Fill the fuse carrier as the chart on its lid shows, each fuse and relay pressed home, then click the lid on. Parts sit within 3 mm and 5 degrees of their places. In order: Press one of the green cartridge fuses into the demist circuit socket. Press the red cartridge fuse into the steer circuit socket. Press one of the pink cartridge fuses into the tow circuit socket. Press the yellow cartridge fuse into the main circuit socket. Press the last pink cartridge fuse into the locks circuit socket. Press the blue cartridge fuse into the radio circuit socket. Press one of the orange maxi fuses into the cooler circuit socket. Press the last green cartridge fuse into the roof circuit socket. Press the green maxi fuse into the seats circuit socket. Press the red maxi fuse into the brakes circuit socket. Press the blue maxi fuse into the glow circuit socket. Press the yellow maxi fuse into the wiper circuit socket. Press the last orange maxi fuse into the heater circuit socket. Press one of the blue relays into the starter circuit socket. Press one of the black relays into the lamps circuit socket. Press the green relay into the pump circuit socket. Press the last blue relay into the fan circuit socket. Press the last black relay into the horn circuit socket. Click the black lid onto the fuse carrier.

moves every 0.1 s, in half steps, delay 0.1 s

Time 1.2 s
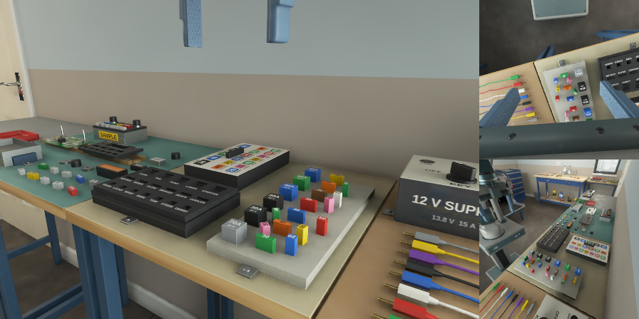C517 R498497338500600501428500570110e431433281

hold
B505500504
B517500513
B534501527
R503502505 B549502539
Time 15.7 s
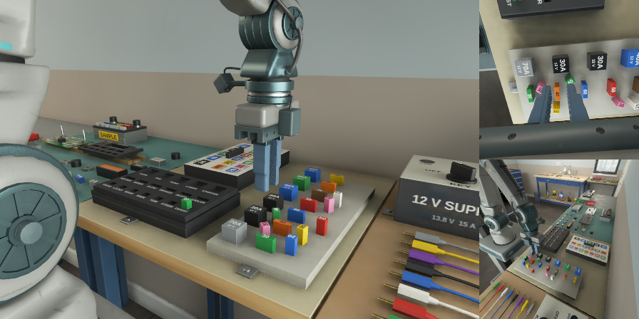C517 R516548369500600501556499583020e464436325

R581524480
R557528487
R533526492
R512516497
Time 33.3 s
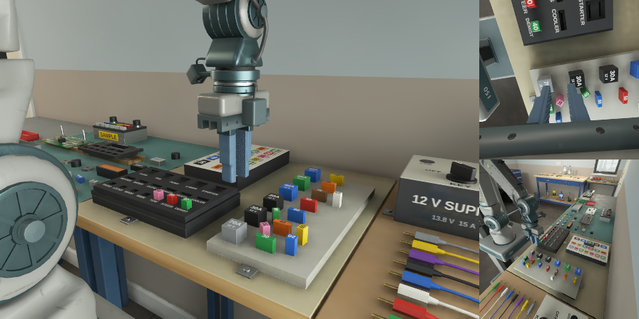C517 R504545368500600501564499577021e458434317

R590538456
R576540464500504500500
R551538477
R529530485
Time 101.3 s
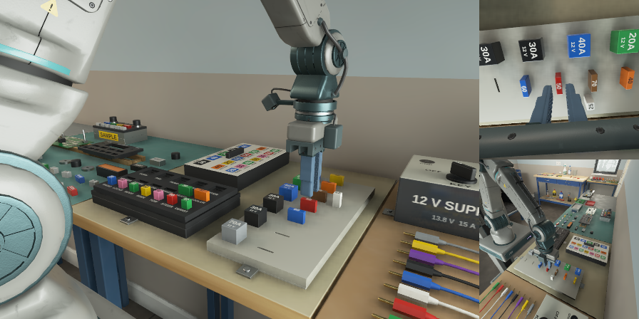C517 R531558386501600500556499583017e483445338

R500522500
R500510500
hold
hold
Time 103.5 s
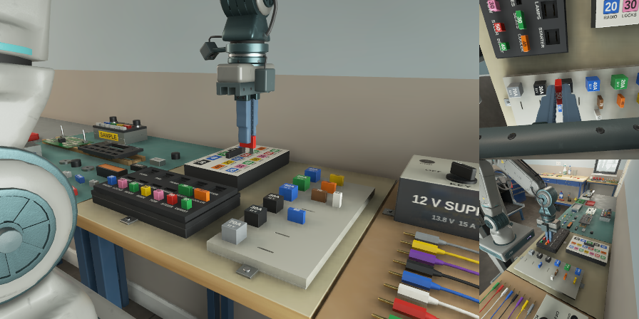C517 R498533392501600500556500583007e461435324

R393490519
R395502518
R397516519500500500500
R408542517
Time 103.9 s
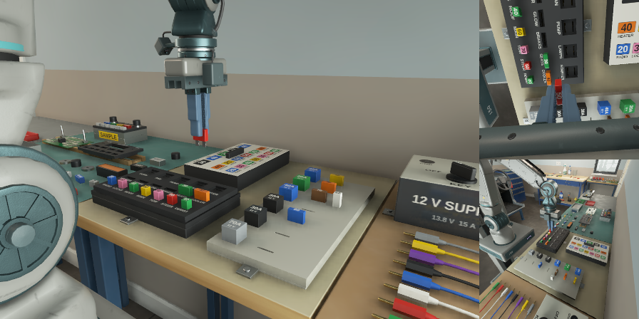C517 R477533396501600500556500583007e456434321

R423562515
R454578509
R479580503
R496566500
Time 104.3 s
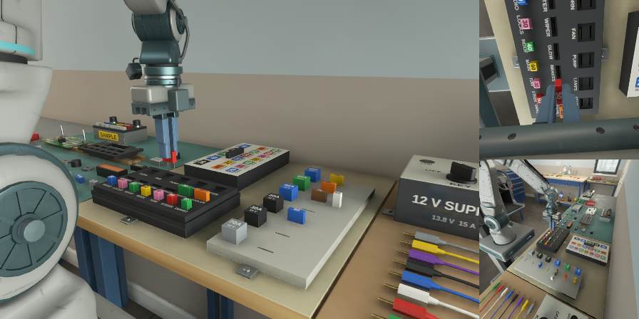C517 R466547398501600499556500583007e457436329

R500544500
R502522499
hold
R500502500
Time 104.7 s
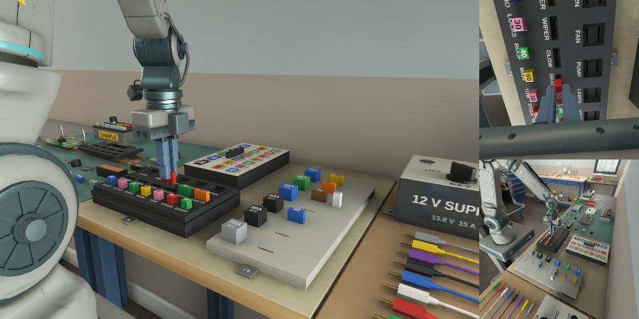C517 R466554398501600500556500583007e458437333

hold
hold
hold
R502506499
R502512499
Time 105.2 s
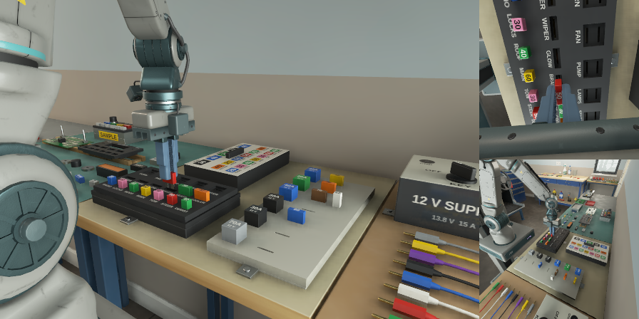C517 R466554398501600500556500583007e458437333

R500514500
R500512500
R500508500
R500506500
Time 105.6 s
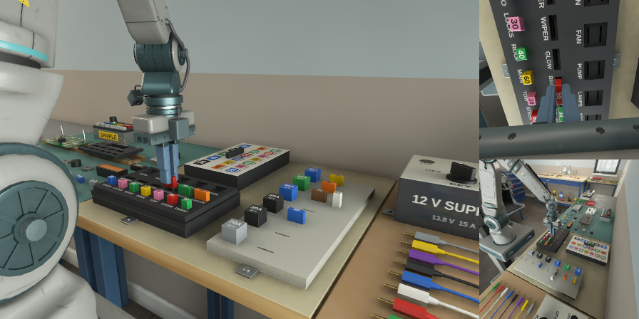C517 R467556398501600500556500583007e459438335

R500504500
R500504500
hold
hold
R500510500
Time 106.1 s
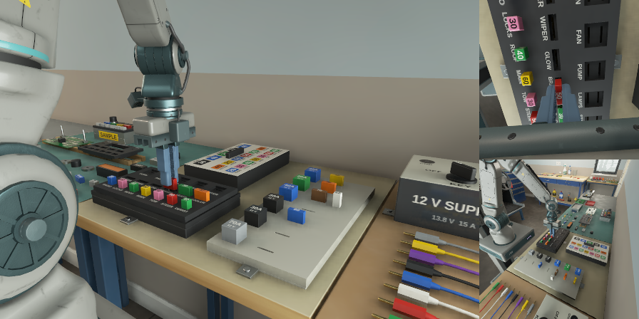C517 R467557398501600500556500583007e459438335

R500518500
R500522500
R500524500
R500526500
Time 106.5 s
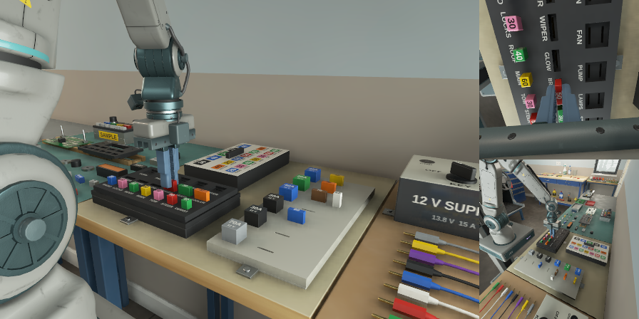C517 R467559398501600500556499583007e460438337

R500524500
Re512508512
hold
hold
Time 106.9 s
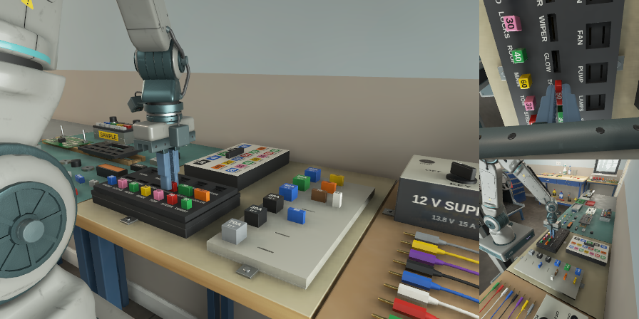C517 R467559398501600500556499583007e460439337

hold
R500512500
R500506500500500500500
R500500500
R500498500
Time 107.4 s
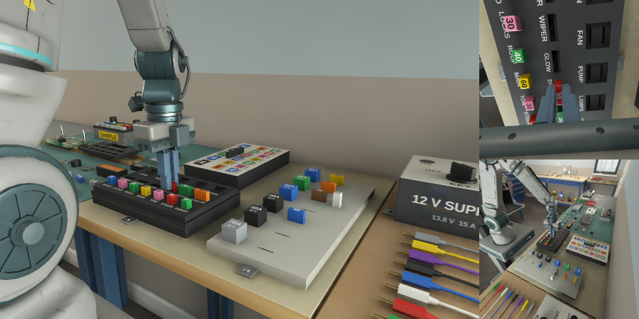C517 R467559398501600500556499583007e460439336

hold
hold
R500498500500500500510
hold
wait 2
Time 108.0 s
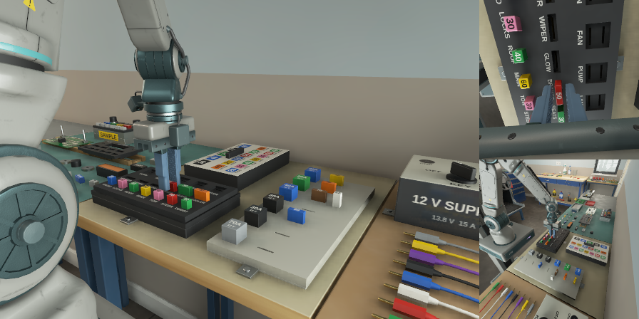C517 R466559398501600500556499583017e460438336

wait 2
R507470496
R517440493
R541426483
R566438475
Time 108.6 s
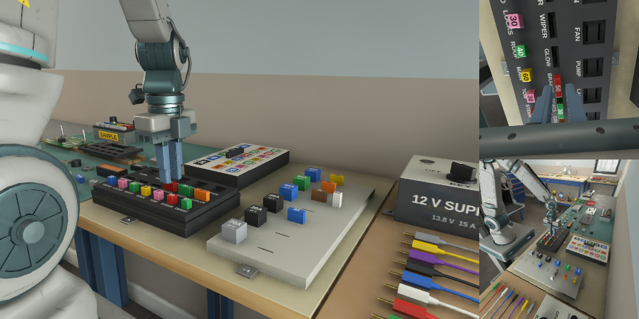C517 R468551397501600500556499583017e458436329

R586458468
R594476463
R598494461
R600504462
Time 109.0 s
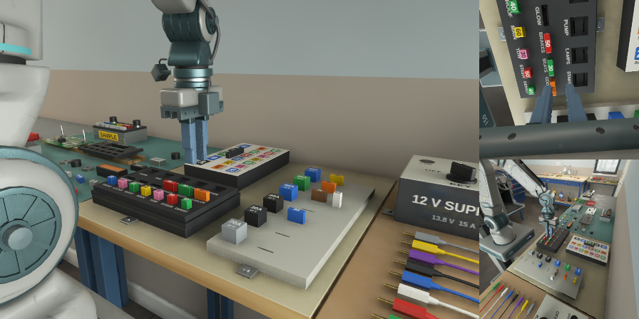C517 R485543390501600500556499583017e459435323

R600514462
R600520462
R598526461
R594530463
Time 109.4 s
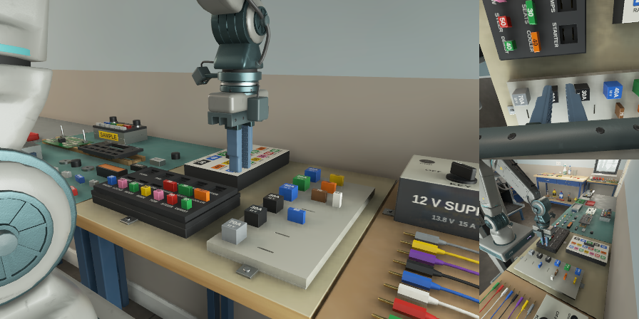C517 R506546382501600500556499583017e465436325

R585536466
R572538472500500500500
R549536480
R528528488
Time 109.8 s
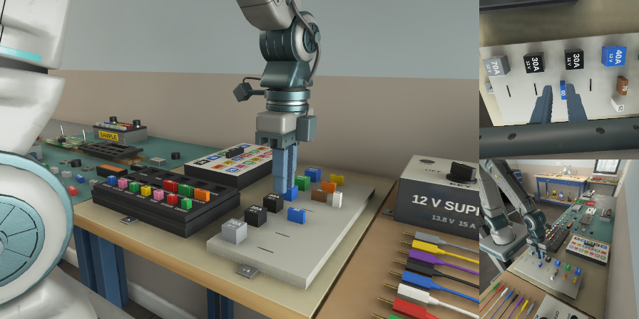C517 R522553376500600500556500583017e474439329

R511518496
R503508498
R502502499
hold
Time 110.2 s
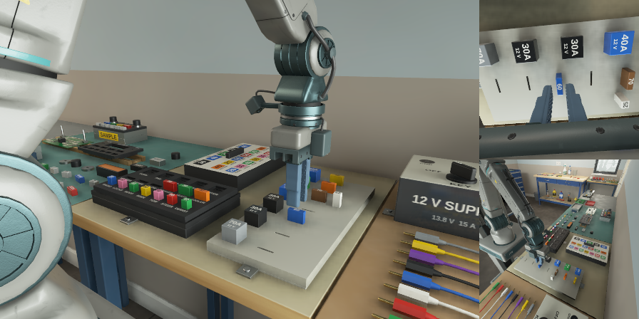C517 R524557375501600500556500583017e476440330

hold
R501516502
R501532502
R500534500
R500522500
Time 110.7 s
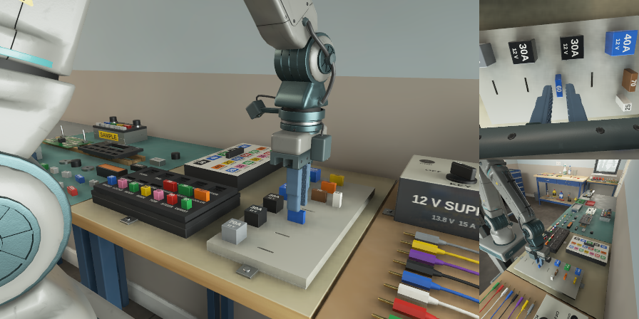C517 R524561375501600500556500583017e478441332

R499510498
R500504500
hold
hold
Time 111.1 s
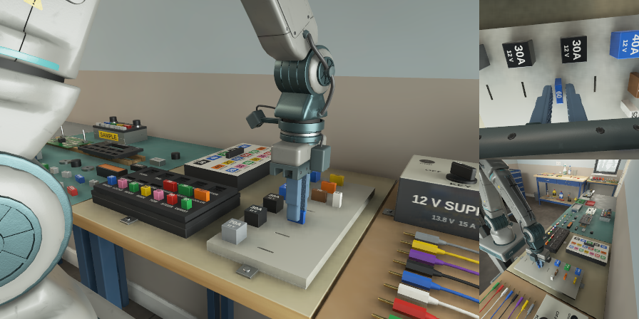C517 R524563375501600500556500583017e479442333

R500500500500500500482
hold
R500502500
hold
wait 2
